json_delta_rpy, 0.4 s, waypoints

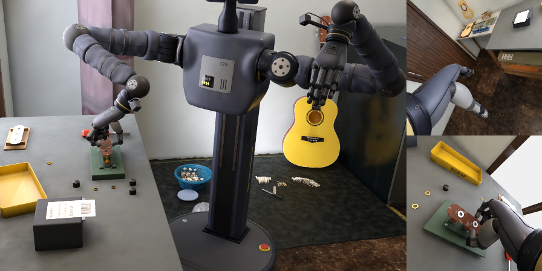R 471 -208 65, 0 0 -100, 65 -76 0, 18, tips 17 23 107, 17 68 108, 6 43 69, -10 41 62, -21 40 56. L 374 410 346, 0 0 -100, -100 0 0, 96, tips 15 12 123, 21 -106 124, 4 -106 125, -13 -107 122, -28 -104 102. Camera 1607 669 740, -83 -39 -40, -45 89 6

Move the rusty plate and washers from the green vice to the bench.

{"right": {"position": {"x": 55.0, "y": -57.1, "z": 4.5}, "rotation": {"roll": 0.0, "pitch": -0.1, "yaw": 0.0}, "grip": 0.04, "thumb": {"thumb_x": -0.4, "thumb_y": 1.8, "thumb_z": -0.9}, "index": {"index_x": 0.1, "index_y": -5.3, "index_z": -2.3}, "middle": {"middle_x": 0.0, "middle_y": 0.0, "middle_z": -0.1}, "ring": {"ring_x": -0.1, "ring_y": 0.2, "ring_z": 0.0}, "little": {"little_x": 0.3, "little_y": 0.0, "little_z": -0.2}}, "left": {"position": {"x": 0.0, "y": -0.1, "z": 0.1}, "rotation": {"roll": 0.0, "pitch": 0.0, "yaw": 0.1}}}
